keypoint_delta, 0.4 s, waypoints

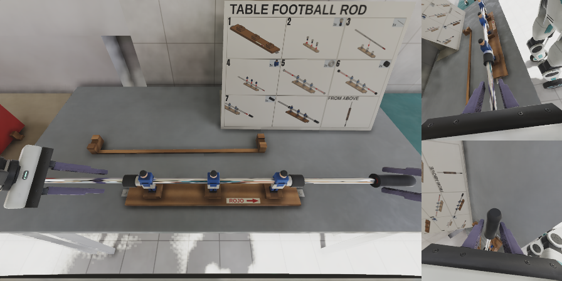R 489 465 225, -59 62 52, 0 64 -76, 46. L -305 467 222, 64 72 26, 0 34 -94, 39. Base. Head 0 52. Camera 1351, 0 79 62, 100 0 0

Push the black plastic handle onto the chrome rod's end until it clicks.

R503497497501500500501500500 L495497499 B500500500 E500500
